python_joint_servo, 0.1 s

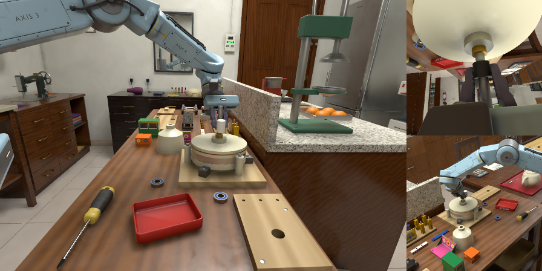R joints -4 64 -5 56 -53 90 -85, 702 -76 149, -20 -50 -84, 94 -35 -1, 24. Torso joints 583. Base. Camera 323 -576 312, 53 79 -31, 84 -55 2
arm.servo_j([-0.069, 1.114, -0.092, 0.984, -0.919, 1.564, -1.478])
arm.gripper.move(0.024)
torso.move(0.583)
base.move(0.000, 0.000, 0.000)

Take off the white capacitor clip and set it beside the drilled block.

arm.servo_j([-0.074, 1.106, -0.096, 0.983, -0.923, 1.574, -1.482])
arm.gripper.move(0.000)
